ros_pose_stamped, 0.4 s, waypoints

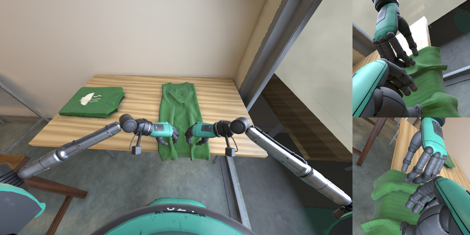R 385 -62 866, 5 20 -98, 24 95 20, 23, tips 15 28 124, 21 66 125, 4 66 125, -13 66 121, -27 69 109. L 379 49 867, 6 -19 -98, -26 94 -20, 23, tips 15 -28 124, 21 -66 125, 4 -66 125, -12 -67 121, -28 -68 109. Base. Head 3 46. Camera 107 4 1364, 65 4 -76, 5 -100 0
right_pose: {position: {x: 0.3847, y: -0.0622, z: 0.8664}, orientation: {x: 0.124, y: 0.987, z: 0.102, w: 0.011}}
right_gripper: {position: 0.0230}
right_thumb: {thumb_x: 0.0147, thumb_y: 0.0282, thumb_z: 0.1243}
right_index: {index_x: 0.0208, index_y: 0.0662, index_z: 0.1252}
right_middle: {middle_x: 0.0038, middle_y: 0.0662, middle_z: 0.1253}
right_ring: {ring_x: -0.0126, ring_y: 0.0662, ring_z: 0.1213}
right_little: {little_x: -0.0273, little_y: 0.0685, little_z: 0.1094}
left_pose: {position: {x: 0.3790, y: 0.0492, z: 0.8671}, orientation: {x: -0.135, y: 0.986, z: -0.099, w: 0.016}}
left_gripper: {position: 0.0229}
left_thumb: {thumb_x: 0.0152, thumb_y: -0.0280, thumb_z: 0.1242}
left_index: {index_x: 0.0210, index_y: -0.0658, index_z: 0.1254}
left_middle: {middle_x: 0.0041, middle_y: -0.0658, middle_z: 0.1253}
left_ring: {ring_x: -0.0121, ring_y: -0.0665, ring_z: 0.1213}
left_little: {little_x: -0.0277, little_y: -0.0679, little_z: 0.1092}
base: {forward: 0.0000, left: 0.0000, turn_left: 0.000}
head: {pan: 0.051, tilt: 0.798}

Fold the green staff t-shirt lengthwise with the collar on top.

right_pose: {position: {x: 0.3904, y: -0.1064, z: 0.8900}, orientation: {x: 0.312, y: 0.943, z: 0.116, w: 0.024}}
right_thumb: {thumb_x: 0.0145, thumb_y: 0.0283, thumb_z: 0.1243}
right_index: {index_x: 0.0208, index_y: 0.0665, index_z: 0.1252}
right_middle: {middle_x: 0.0037, middle_y: 0.0665, middle_z: 0.1257}
right_ring: {ring_x: -0.0127, ring_y: 0.0658, ring_z: 0.1212}
left_pose: {position: {x: 0.3857, y: 0.0901, z: 0.8902}, orientation: {x: -0.343, y: 0.932, z: -0.111, w: 0.030}}
left_thumb: {thumb_x: 0.0152, thumb_y: -0.0279, thumb_z: 0.1242}
left_index: {index_x: 0.0210, index_y: -0.0662, index_z: 0.1251}
left_middle: {middle_x: 0.0041, middle_y: -0.0665, middle_z: 0.1248}
left_ring: {ring_x: -0.0121, ring_y: -0.0666, ring_z: 0.1213}
left_little: {little_x: -0.0276, little_y: -0.0680, little_z: 0.1091}
base: {forward: 0.0001, left: 0.0000, turn_left: 0.000}
